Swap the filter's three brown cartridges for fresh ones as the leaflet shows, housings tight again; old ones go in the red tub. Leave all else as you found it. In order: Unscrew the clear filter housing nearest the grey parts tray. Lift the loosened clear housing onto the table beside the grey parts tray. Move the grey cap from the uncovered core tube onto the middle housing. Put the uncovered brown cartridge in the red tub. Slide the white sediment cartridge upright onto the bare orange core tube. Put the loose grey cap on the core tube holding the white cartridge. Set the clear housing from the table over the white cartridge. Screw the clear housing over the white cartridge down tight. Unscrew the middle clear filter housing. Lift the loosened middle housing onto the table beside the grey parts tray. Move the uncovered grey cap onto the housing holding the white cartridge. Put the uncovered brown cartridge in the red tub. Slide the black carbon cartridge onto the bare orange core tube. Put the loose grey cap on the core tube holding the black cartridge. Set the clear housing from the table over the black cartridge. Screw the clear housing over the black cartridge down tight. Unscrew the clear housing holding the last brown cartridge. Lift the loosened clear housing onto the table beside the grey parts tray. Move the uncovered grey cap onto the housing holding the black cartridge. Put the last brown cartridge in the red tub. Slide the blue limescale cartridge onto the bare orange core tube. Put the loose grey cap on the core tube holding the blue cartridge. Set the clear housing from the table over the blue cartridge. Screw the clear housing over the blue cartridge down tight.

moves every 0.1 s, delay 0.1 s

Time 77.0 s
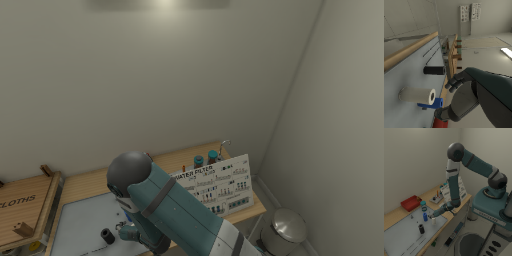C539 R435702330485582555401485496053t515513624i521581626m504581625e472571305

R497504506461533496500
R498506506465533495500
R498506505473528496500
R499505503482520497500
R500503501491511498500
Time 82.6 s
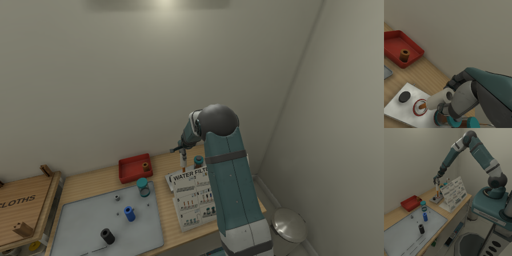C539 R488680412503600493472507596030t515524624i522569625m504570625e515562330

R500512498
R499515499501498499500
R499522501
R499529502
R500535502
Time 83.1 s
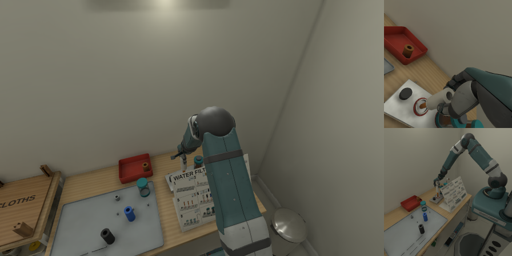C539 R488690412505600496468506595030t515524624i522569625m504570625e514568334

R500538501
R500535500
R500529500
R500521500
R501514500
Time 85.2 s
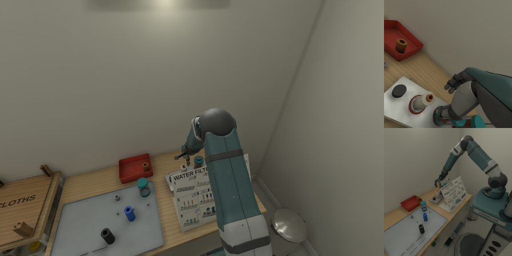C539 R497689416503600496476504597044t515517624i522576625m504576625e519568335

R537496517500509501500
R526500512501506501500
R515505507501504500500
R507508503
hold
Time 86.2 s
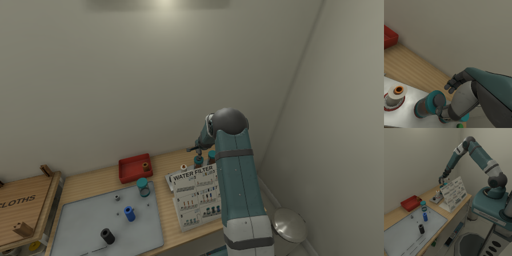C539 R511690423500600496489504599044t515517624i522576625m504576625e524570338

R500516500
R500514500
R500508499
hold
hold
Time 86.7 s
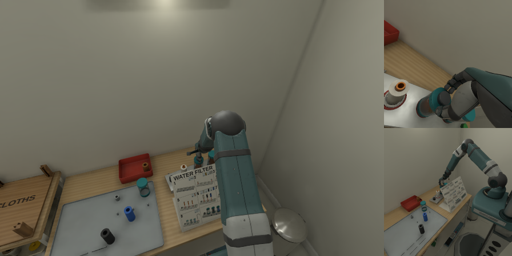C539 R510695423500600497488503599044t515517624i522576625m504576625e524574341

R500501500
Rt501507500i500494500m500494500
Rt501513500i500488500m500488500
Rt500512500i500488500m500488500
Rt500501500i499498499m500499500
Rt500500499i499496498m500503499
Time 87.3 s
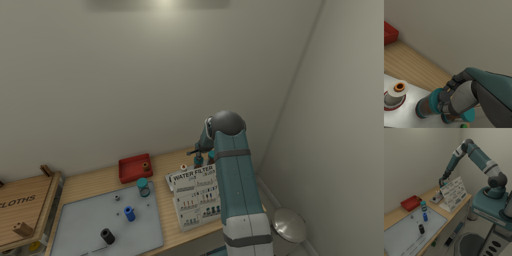C539 R510695423500600497489503599028t515526625i522572626m504567626e524574341

Rt500502499i499495498
hold
hold
R500499498
R496493496499499500500
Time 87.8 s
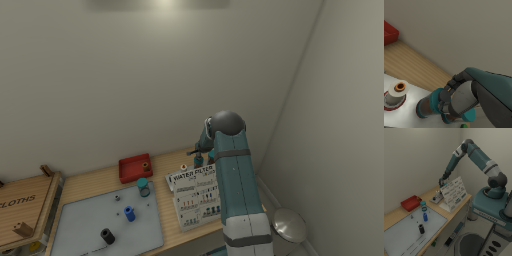C539 R510695423500600497488503599029t515528624i521573625m504570625e524574340

R489487493500498500500
R472489487500494500500t500505499i500495500m500497500
R456497479500491500500t500504499i500497500m500498500
R452503478500490500500i500497500m500498500
R459505480500492500500
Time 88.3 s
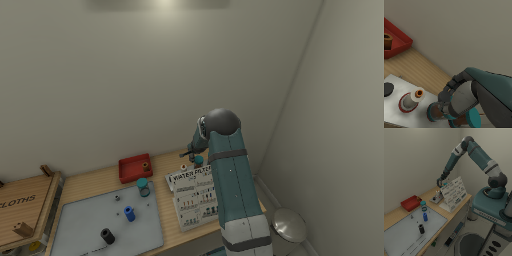C539 R496692415501600497478503597027t515527624i521570626m504568625e517569337

R474507487499495500500t501505499i500496499
R487509494t501506499i500494499m500498500
R494507498500499500500t501507499
Rt501508499i500494499m500497500
Rt501508498i500493498
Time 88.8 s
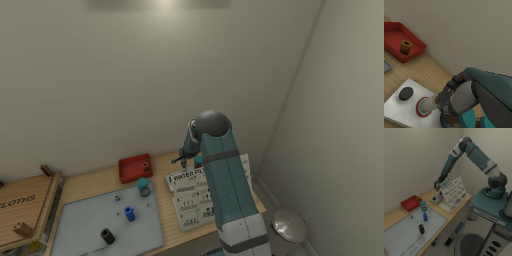C539 R488695412501600497473504596025t515528624i521569626m504568625e513571336

Rm500497499
Rt501508498
R500504499
R500508498
R500510499
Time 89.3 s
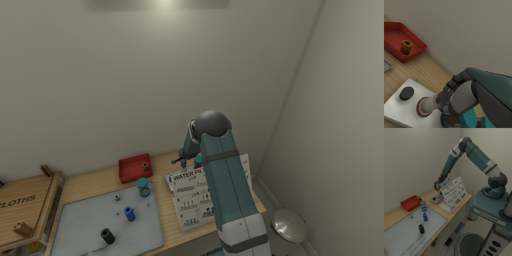C539 R488697411501600497473504596025t515528624i522568625m504567625e513572337

R500509500
R501509500
R501509499
hold
hold
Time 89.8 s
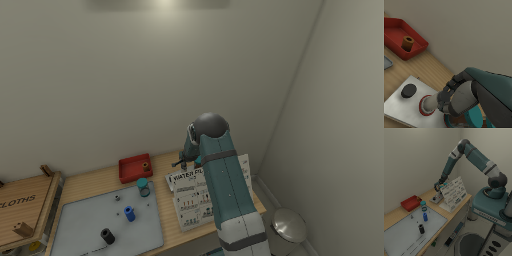C539 R488701411501600497473504596025t515528624i522568625m504567625e513574339

R500500500
hold
Rt501507499i499495500
Rt500502500i500498500m500499500
R500499500t500499500i500501500m500501500
R500498500t500497500i500503500m500503500
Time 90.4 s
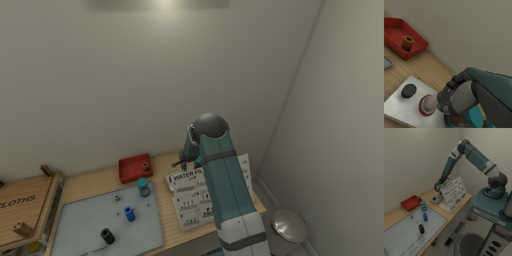C539 R488701411501600497473503596026t515527624i522569626m504567625e513574339

R500496500t500495500i500505500m500505500
R500488500t500483500i500516499m500517500
R500477500i500514499
R497460499500497498500i500509500
R493449498500491495500
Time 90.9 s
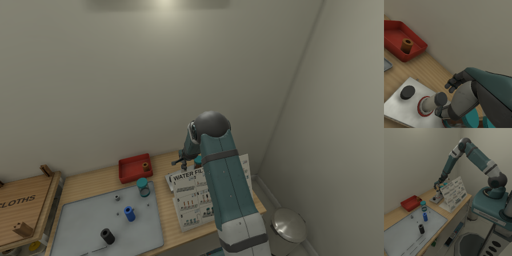C539 R488694411501600497472504596058t515511624i522584625m504583625e514568334

R481457495499476486500
R469474492498461478500
R462490491498452475500
R461498490499450476500
R462501489500449477500
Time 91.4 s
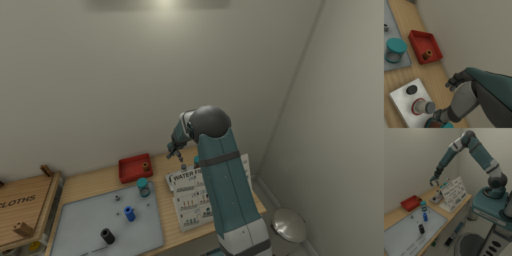C539 R477679408532595505428521566062t515509624i522585626m504585625e507564328

R464502488500448478500
R464503487499448479500
R465502487499447480500
R466502487499447482500
R467502488499447483500
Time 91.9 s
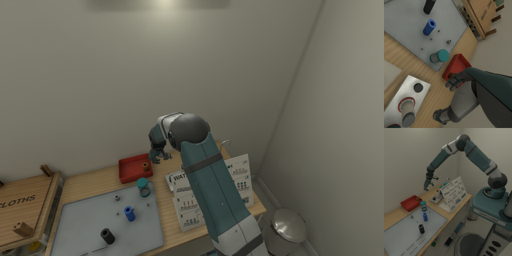C539 R459679404543579543416553486062t515509624i522585626m504585625e496569327

R467502489499446485500
R468501489498445486500
R468501490497445487500
R468501491496445488500
R468501492496445490500
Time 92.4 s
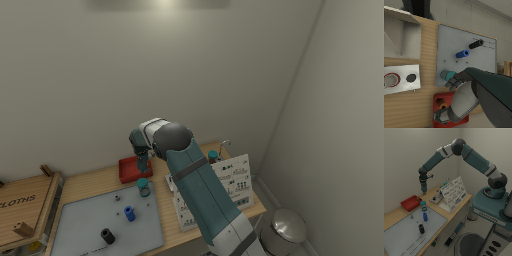C539 R441680399506574567478566428062t515509624i522585626m504585625e486576326

R470503493495448491500
R477512495495460494500
R485521498497475497500
R493522499499488499500
R498516500
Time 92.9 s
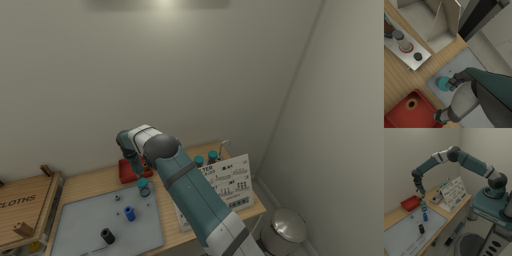C539 R428686396472580553537560429062t515509624i522585626m504585625e480586328

R501508500
R501503500
hold
hold
Rt500509500i499509500m500508500
Rt500524500i499512500m500523500
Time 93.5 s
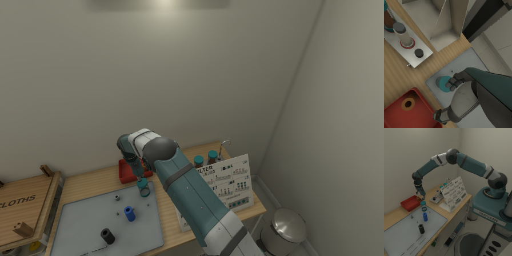C539 R428689396471580553538560430062t515509624i522586626m504585625e480587328

Rt500527501i501526494m500527498
Rt500521500i503526492m500527495
Ri503524489m500526490
Rt500505499i502520488m500521491
Ri502517488m500515494
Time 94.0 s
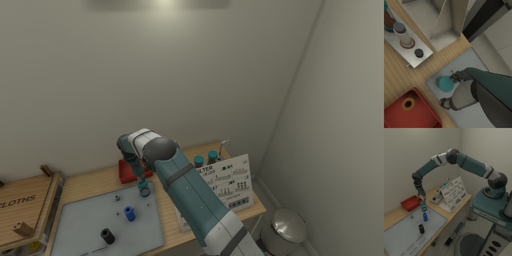C539 R428689396471580553538560430071t515538625i524621616m504627618e480587328

Ri501512491m500509496
Rm500508496
Rm500508495
hold
hold
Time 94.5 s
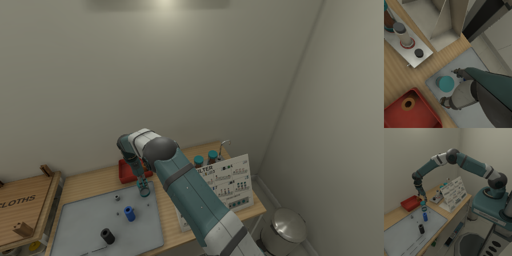C539 R428689396471580553538560430086t515539624i525636605m504644610e480587328

R500510500t500499500i500502498
R500522499t500497500
R500533499t499495501
R500538499t499495501
R500535500t499495501
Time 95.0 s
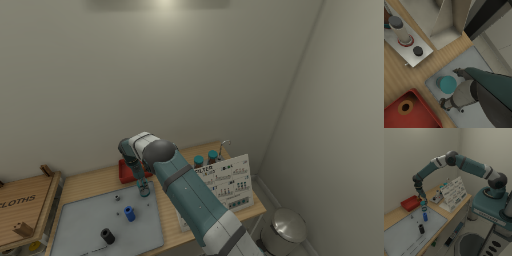C539 R428699395471580553538560430091t514535625i525638604m504645609e478594330

R500528500t499495501
R500522500t500494501
R500517501t500494501
R500509501t500494501
Rt500495501
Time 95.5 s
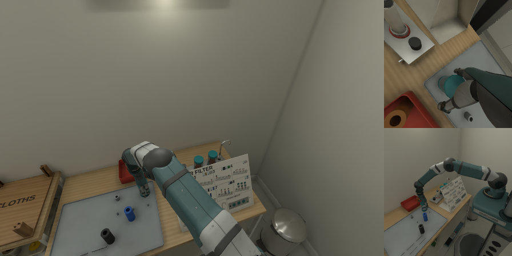C539 R428711396471580553538560430096t514527627i525638604m504645609e477602332

Rt500496501
Rt500496501
Rt500496500i500497503m500492506
Rt501498500i499493506
Rt499496500m500492506
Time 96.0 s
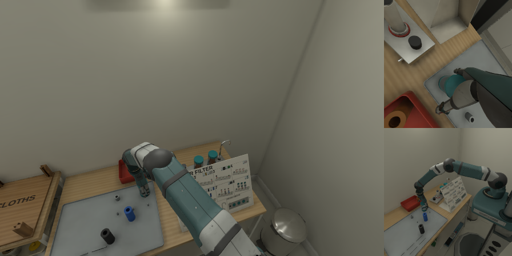C539 R428711396471580553538560430096t514520628i525635607m504639614e477602332

Rt500505500i499495504m500492505
Rt501518498i499497502m500493504
Ri499497503m500495503
Rt501514498i499497503m500496502
Rm500496502
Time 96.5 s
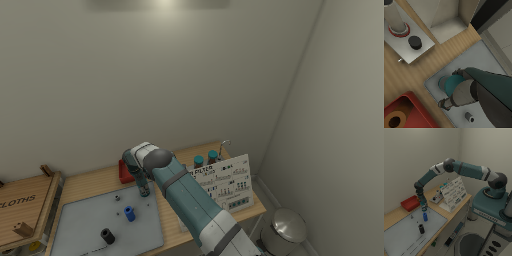C539 R428711396471580553538560430078t515536626i523628612m504630619e477602332

Rt500504499i500494504m501497501
Rt501505499i500494504m501498501
Rt502510497i500494504m500499500
Rt503516494m500500499
Ri499494503m500501499
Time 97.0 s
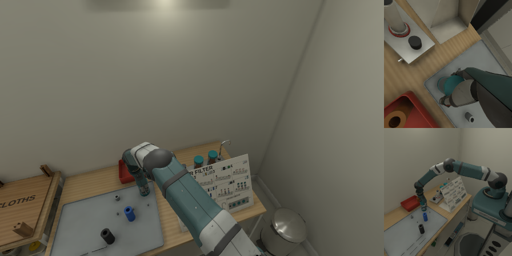C539 R428711396471580553538560430069t516541625i523624615m504627620e477602332

R500499500i499492504
R500489500i498492504
R501477500i498496503
R506466502500501500500
R514463505500503500500
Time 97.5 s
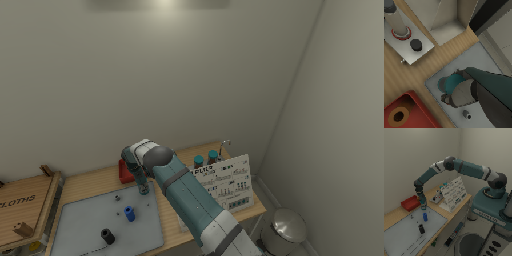C539 R428703396471580553538560430066t517545623i523625614m504629619e478595331

R530464512500506500500
R545467519500508500500
R554469522499510500500
R556469523499511500500
R557469523500511500500
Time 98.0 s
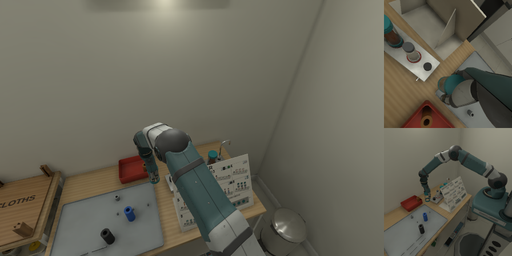C539 R450686405479580557527560425067t517545623i523625614m504629619e491580333

R557470524500511500500
R558474524499512500500
R558479524499512500500
R552487521500511500500
R543493517500509500500
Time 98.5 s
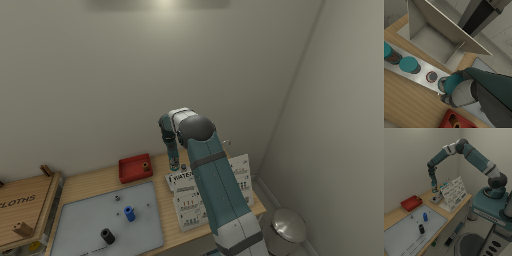C539 R480674417491580560512560421067t517545623i523625614m504629619e506573335

R527501511500506500500
R513506506500503500500
R504505502
hold
hold
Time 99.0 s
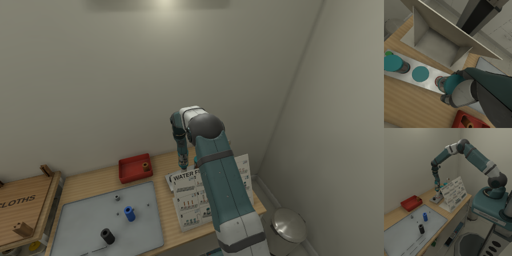C539 R488676420494580560508560421067t517545623i523625614m504629619e510574337

R500512500498500499500
R500525500496500499500
R500538500
R500543500
R500542499500500500500
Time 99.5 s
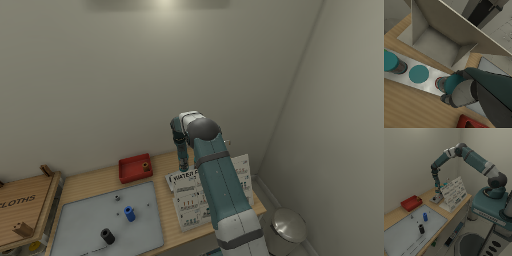C539 R488689420495582557508557419067t517545623i523625614m504629619e508582342

R500537499
R500528500
R501519499500503500500
R503509499500519499500
R506503498501537499500
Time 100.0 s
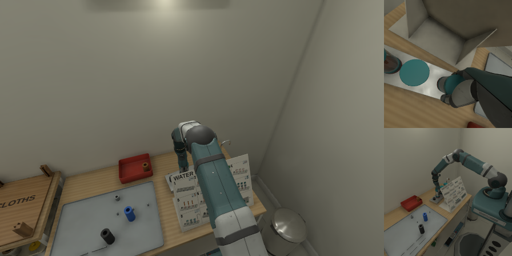C539 R488702420501582557500557418067t517544623i523625614m504629619e507591346

R508501496502550499500
R509501494502558499500
R509501492502562499500
R508501491502562499500
R505502489502562500500
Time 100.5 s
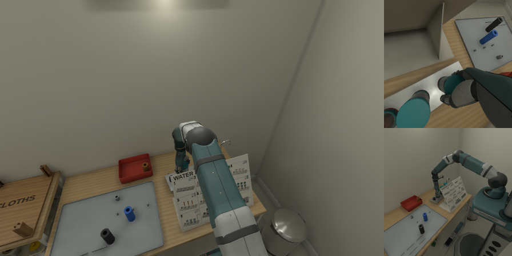C539 R495702416551580531434560455068t517544624i523625614m504629619e507592347

R503502488502562500500
R501502488501562500500
R498502489501563500500
R496502489500563500500
R494502490500562500500
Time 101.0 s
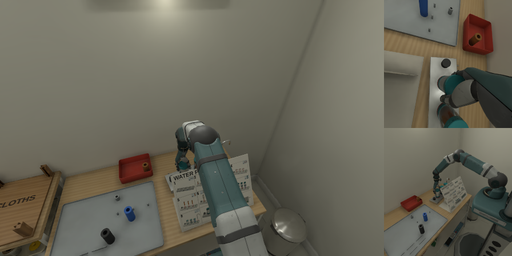C539 R495702408553580471430560539069t517544624i523625614m504629619e510590347

R492502493499562500500
R490501494499563500500
R490501497499563500500
R490501500499563500500
R490501502499563500500
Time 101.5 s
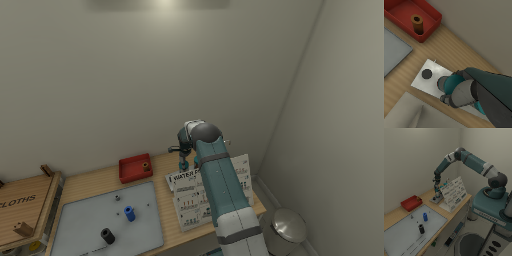C539 R488702404499581441501559581068t518544624i523625614m504629619e511587346

R490501504499563500500
R492501507499563500500
R493501509498563500500
R495501510498563500500
R498501511499563500500
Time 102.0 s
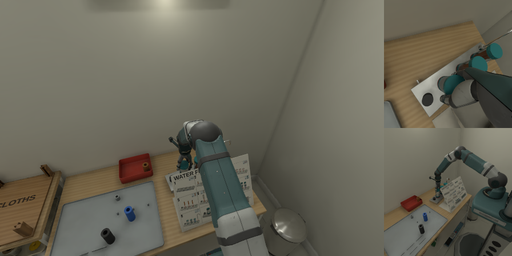C539 R481702409446580474571560536069t518543624i523625615m504629619e510585344

R500501511499563500500
R503501511499562500500
R505501511499562500500
R506501509500561500500
R507501507500553500500
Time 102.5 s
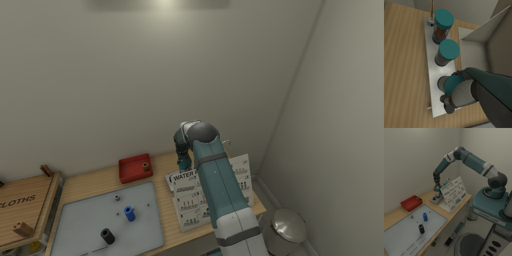C539 R482702417451580535565560453069t517543624i523625614m504629619e508586344

R507501505500542500500
R505501502500525500500
R502501500501510500500
hold
hold
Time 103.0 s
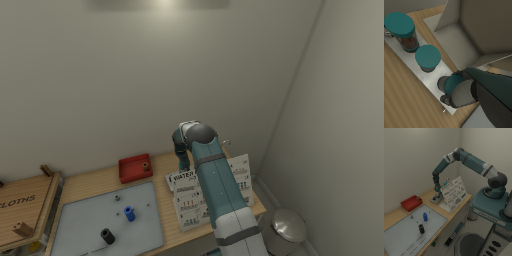C539 R484702419469580551542560432068t517543624i523625614m504629619e507588345

Rt495491502i501504497m500507496
Rt491485503i502503498m500508495
Rt491484502i503503498m500508495
Rt495491501i502503498m500507496
Rt503503500i500503498m500504498
Rt505506499i500503497m500503498
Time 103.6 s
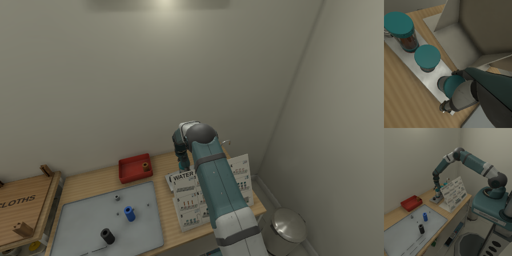C539 R484702419468580551542560432092t508528626i525629611m504640613e507587344

Rt504503500i500503497m500503498
Rt502499500
Rt501497501i500503498m500502499
Rt500495501m500502499
Rt499495501i500503498
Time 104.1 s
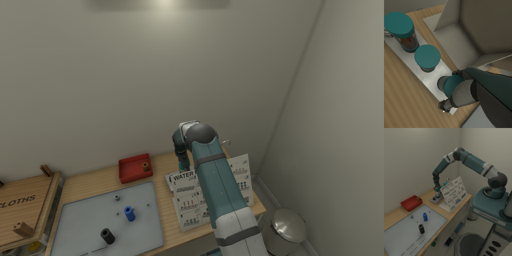C539 R484702419468580551542560432094t513529627i525631610m504644610e507587344

Rt499495500i501503497
R500499500500498500500t499495500i501503497
R498496498500484500500t499495500
R496493495500467500500t500497500i500503497
R495494492500452500500t500498500
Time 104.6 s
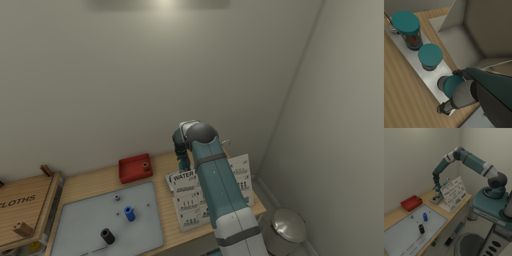C539 R483701418458580543556560443096t512522627i525632609m504645610e508585344

R495496490500444500500
R496498489500439500500
R498499489500438500500
R501499489500438500500
R504500489500438500500
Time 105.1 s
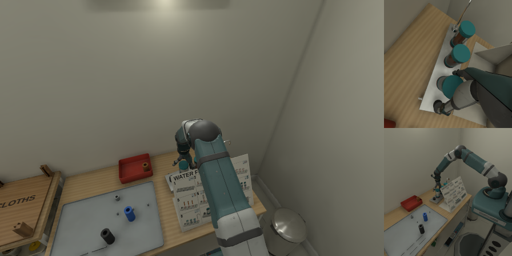C539 R481700410442580485577560520096t512521627i525631609m504645610e510583343

R506500490500438500500
R507500492500438500500
R509500494500438500500
R511500495500438500500
R512500498500438500500
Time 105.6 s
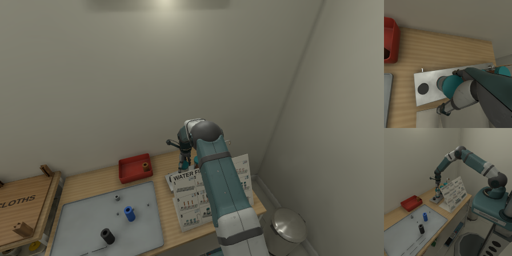C539 R487700404487580441518560578096t512521627i525631609m504645610e511585345

R512500500500438500500
R511500503500438500500
R510500505500438500500
R508499507500438500500
R507499509500438500500
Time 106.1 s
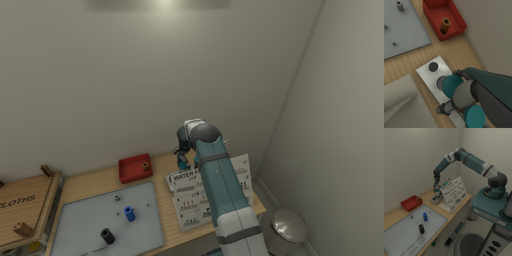C539 R494700407546580462439560551096t512521627i525631609m504645610e510589346

R505500510499438500500t500499501
R503500511499438500500
R500500511500438500500
R497500511500438500500t500501500
R495500510500439500500t500502500
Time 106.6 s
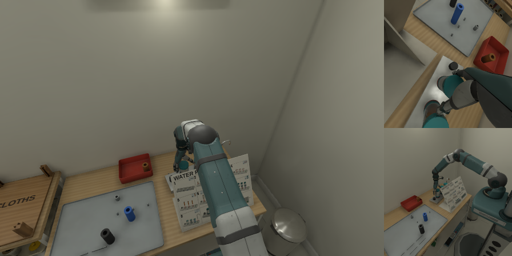C539 R496700415555580523427560469096t512521628i525631609m504645610e508590346

R493501510500438500500
R491502508500438500500
R490504506500439500500
R491506504500448500500
R492506502500458500500
